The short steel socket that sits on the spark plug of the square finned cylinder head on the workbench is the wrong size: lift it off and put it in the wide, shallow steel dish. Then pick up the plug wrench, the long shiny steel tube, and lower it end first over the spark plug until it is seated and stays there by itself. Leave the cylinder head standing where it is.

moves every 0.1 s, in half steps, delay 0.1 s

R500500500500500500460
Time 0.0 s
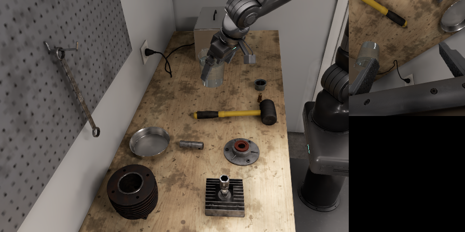C541 R517630448472592529431502428110e628559461

R503504486497506503460
R509512463490518509460
R516520438482532515500
R521526420472544519463
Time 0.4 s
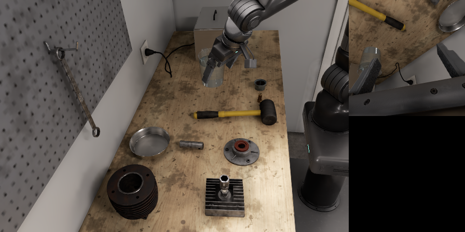C541 R518632443471592527425495434099e628559461

R521528414466552522500
R522528416465556521500
R520526422463556520500
R519524426462556518500
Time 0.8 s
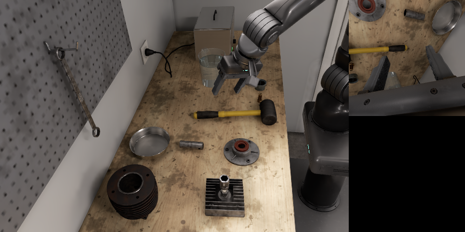C541 R522638425465592518409471471066e630559460

R518524428460556515500
R517522430460556515500
R516522431459554513500
R516522431457554512500
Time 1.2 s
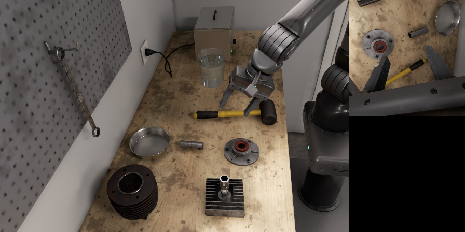C541 R526643410458591508411458519066e630559460

R515524429456554510500
R516526427455554507500
R512530426455554507500
R510534425454552504500
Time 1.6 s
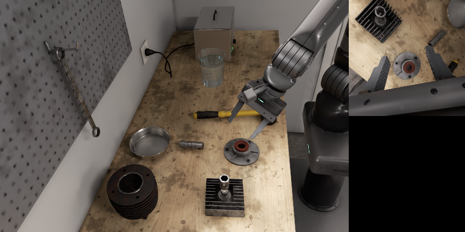C541 R529648395453588497431465564066e629559458

R506542426452550502500
R497552427453550500500
R490552439461542501500
R483548460470530500500
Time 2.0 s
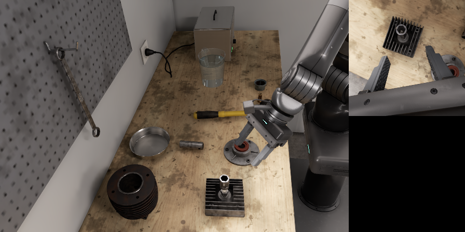C541 R529658379448585487461490592066e621560454

R485532482483516500500
R491514495492506499500
hold
R499498502
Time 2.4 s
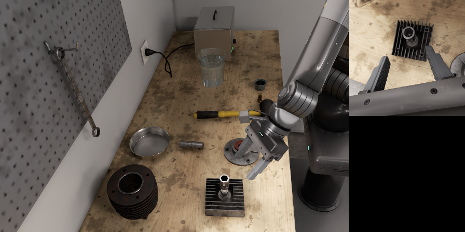C541 R527664375447583484471500596066e614561450

hold
hold
R485512501502502501500
R468526499502502501484
R457540495500504500500
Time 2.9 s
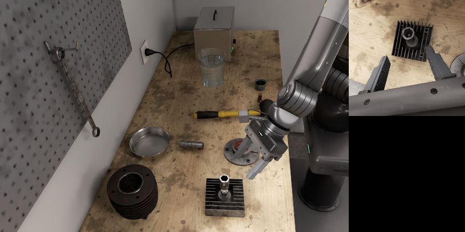C541 R526664376447583484472500596066e613561449

R453544494500504500500
R455544494
R463540497499502502500
R472532494
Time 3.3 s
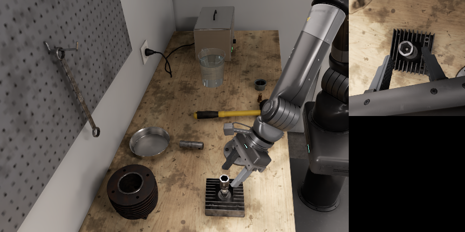C541 R516675374446583486474499597050e600566442

R481526495
R490514498
hold
hold
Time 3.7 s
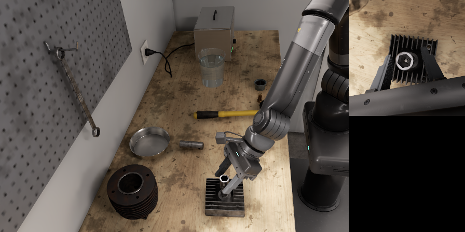C541 R512679374446583486474500597050e597567440

R500500500500500500460
R500500500500500500460
R500500500500500500460
R500498500
R500498500500500500460
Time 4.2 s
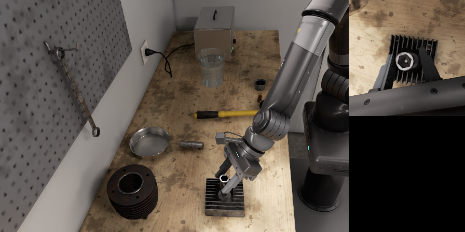C541 R512679374446583486474500597038e597567440

R500498500500500500466
hold
hold
hold
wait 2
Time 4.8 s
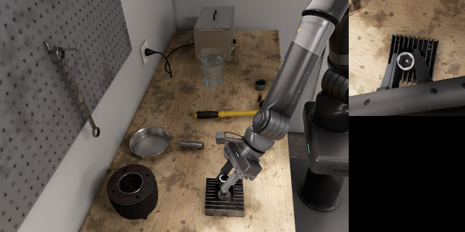C541 R512679374446583486474500597025e597567440

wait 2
R499498502
R499496502
R500494500
hold
R501492498
R500492500500500500500
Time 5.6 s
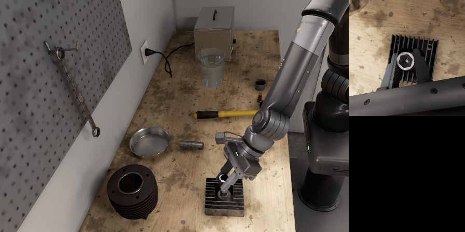C541 R512679374446583486474500597025e597567440

hold
hold
hold
hold
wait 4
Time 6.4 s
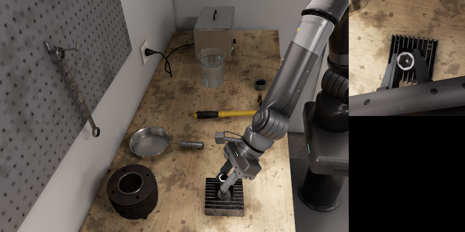C541 R512679374446583486474500597025e597567440

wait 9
R502494501
hold
hold
hold
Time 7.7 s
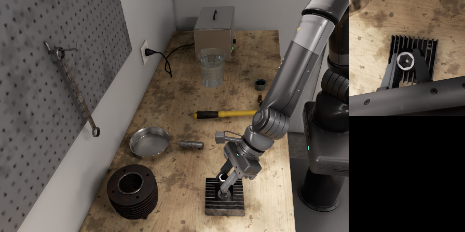C541 R512678374446583486474500597025e597567441

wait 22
R500494500
hold
hold
hold
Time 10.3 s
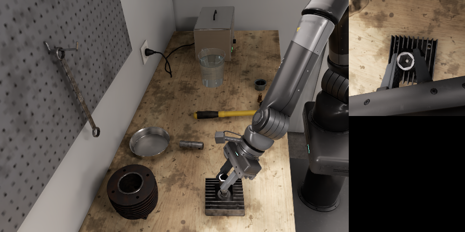C541 R512678374446583486474500597025e597567441

hold
hold
hold
hold
hold
hold
R502494501
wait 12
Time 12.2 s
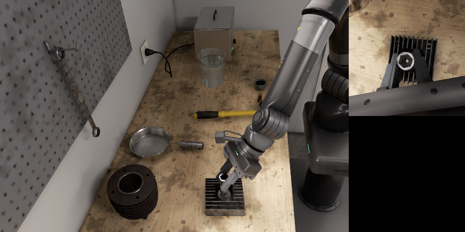C541 R512678374446583486474500597025e597567441

hold
hold
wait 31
R502494501
hold
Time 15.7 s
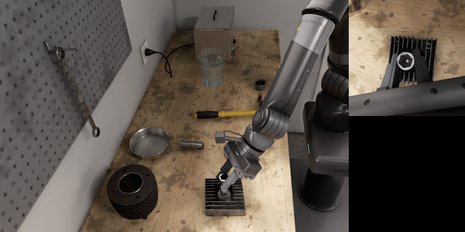C541 R512678374446583486474500597025e597567441

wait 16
R500494500
hold
hold
hold
hold
hold
hold
hold
hold
hold
hold
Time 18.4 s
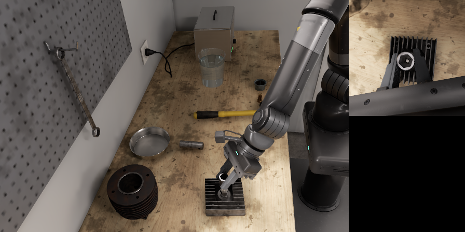C541 R512678374446583486474500597025e598567441

hold
hold
hold
hold
hold
hold
hold
hold
hold
hold
hold
hold
hold
hold
hold
R502494501
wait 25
R502494501
hold
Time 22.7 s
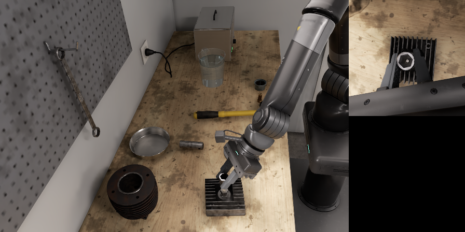C541 R512678374446583486474500597025e598567441

hold
hold
hold
hold
hold
hold
hold
hold
hold
R500494500
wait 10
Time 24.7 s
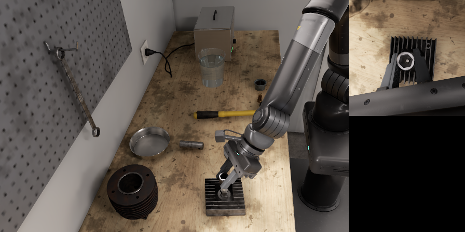C541 R512677374446583486474500597025e598567441

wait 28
R502494501
hold
hold
hold
hold
hold
hold
hold
hold
hold
hold
hold
hold
hold
hold
hold
hold
hold
R500494500
hold
hold
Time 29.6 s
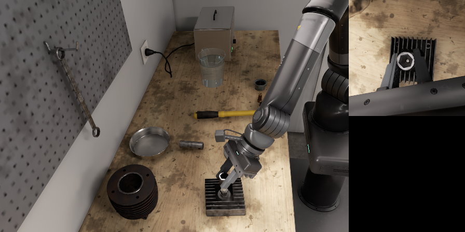C541 R512677374446583486474500597025e598567441

hold
hold
hold
hold
hold
hold
hold
hold
hold
R502494501
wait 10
R502494501
hold
hold
hold
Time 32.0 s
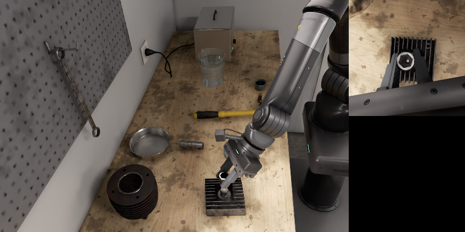C541 R512677374446583486474500597025e598567441

hold
hold
hold
hold
R500494500
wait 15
R502494501
hold
hold
hold
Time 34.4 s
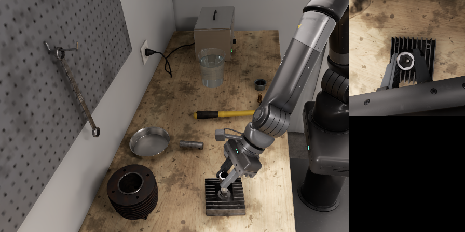C541 R512676374446583486474500597025e598567442

hold
hold
hold
hold
hold
hold
hold
hold
hold
R500494500
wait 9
R503494499
hold
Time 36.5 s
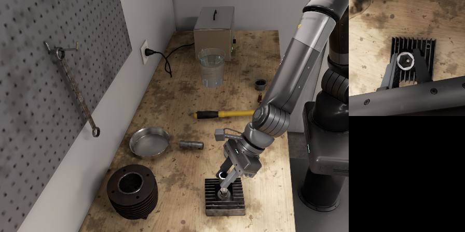C541 R512676374446583486474500597025e598567442

hold
hold
hold
hold
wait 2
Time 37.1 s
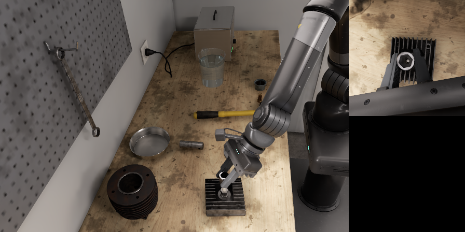C541 R512676374446583486474500597025e598567442

hold
hold
hold
hold
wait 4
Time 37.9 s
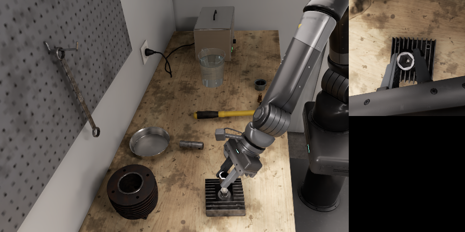C541 R512676374446583486474500597025e599566442

hold
R502490501
R502482501
R500478500
R499482502
R501488503
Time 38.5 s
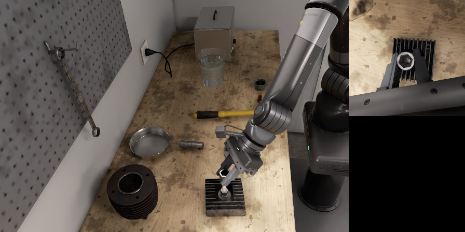C541 R512673373446583486474500597025e600566443

hold
hold
hold
R484490515
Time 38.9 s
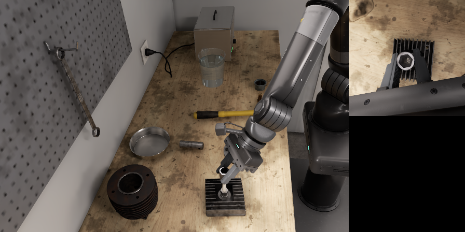C541 R512671374446583486474500597025e601565443

R464480536500502500500
R440476559500504500500
R424480574500508500500
R413490587500510500500
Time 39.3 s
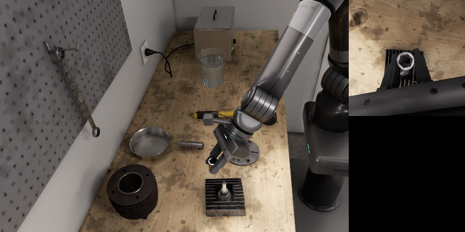C541 R503668383446583487476500597025e600565446

R411500593500512500500
R411506593500514500500
R409504592500516500500
R409504592502516501500
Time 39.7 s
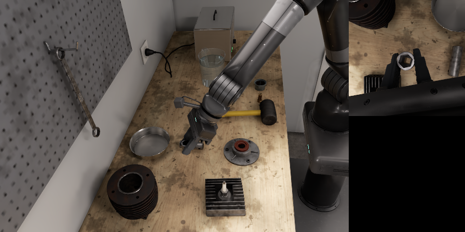C541 R484668402445583492485500599025e592567451

R409504592501514503500
R410506591499514502500
R411508591499514502500
R418520585500512500500
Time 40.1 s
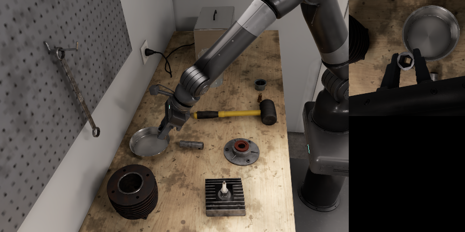C541 R465669421445583498496500600025e582572455

R428534574500510500500
R452544549501508503500
R477544522
R494528506
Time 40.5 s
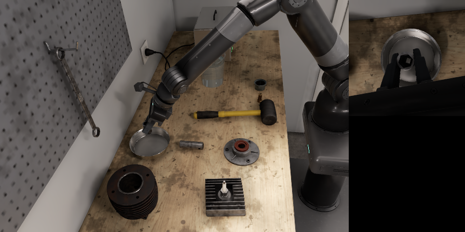C541 R452677435444583502503499600025e570579459

hold
hold
hold
R501524498498502499500
R501548498
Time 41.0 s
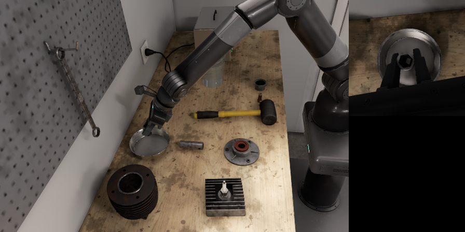C541 R452679435444583502503499600025e569580458

R500560500
R500552500
R502542501
R501526498
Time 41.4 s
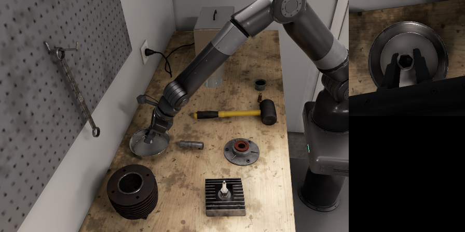C541 R452690435444583502504500600025e565583455

R500512500501502498500
hold
R500502500498500499500
hold
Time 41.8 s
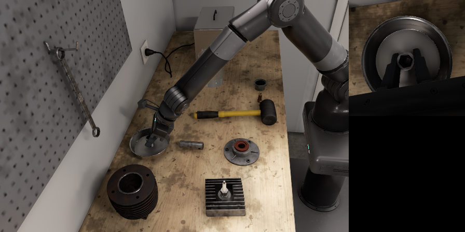C541 R452694435445583503505500600025e563585453

R500502500500500500500
hold
hold
R500502500500500500525
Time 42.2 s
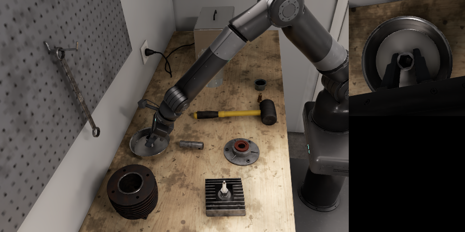C541 R452694435444583502505500600025e563585453

hold
hold
hold
hold
hold
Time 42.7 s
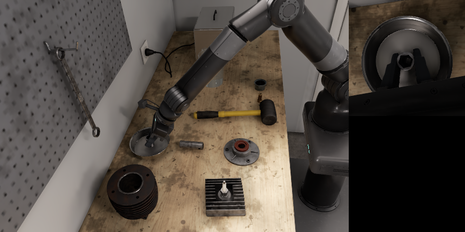C541 R452694435444583503505500600029e563585453

hold
hold
hold
hold
R504474499500500500516
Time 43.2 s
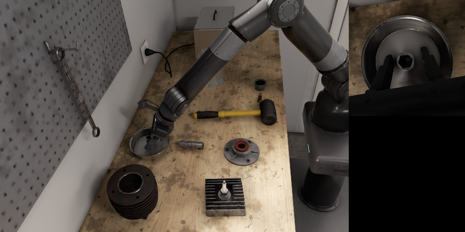C541 R452694435444583502505500600050e563585453

R513446498
R535422498498504499500
R560420494499506497500
R590448488501508498500e580448497
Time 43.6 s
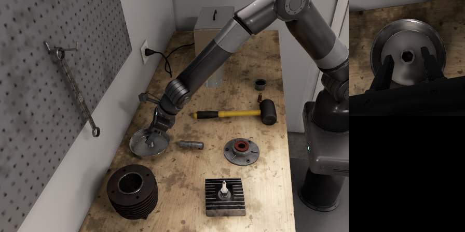C541 R455685435444583503506500600055e569580455

R613484482501512498500
R625506479499514497500
R626510480499514496500
R621516482501512496500
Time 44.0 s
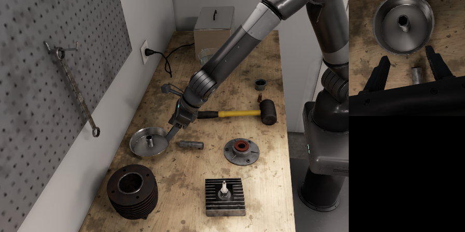C541 R477678431446584507513501599066e587569452

R611518483501510498500
R581524487499508497500
R550528493499506497500
R523522496
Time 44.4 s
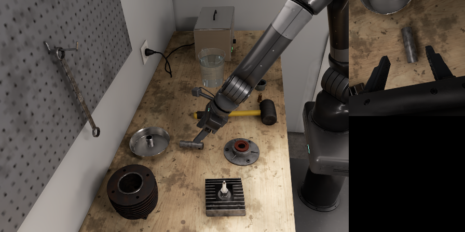C541 R500682428447584511521500598066e601565449

hold
hold
hold
R483516506502500501500
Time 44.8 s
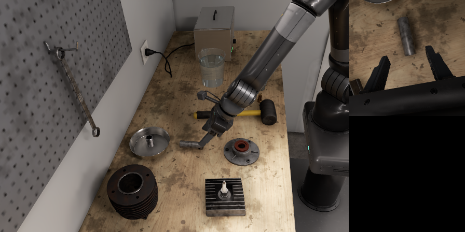C541 R503684427448585511522500598066e601565448

R464532510502500501486
R460548511
R466552511
R478548507
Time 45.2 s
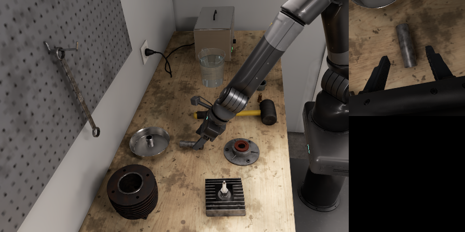C541 R496692429448585512522500598066e593568445

R490536503
R498520499
hold
R500500500
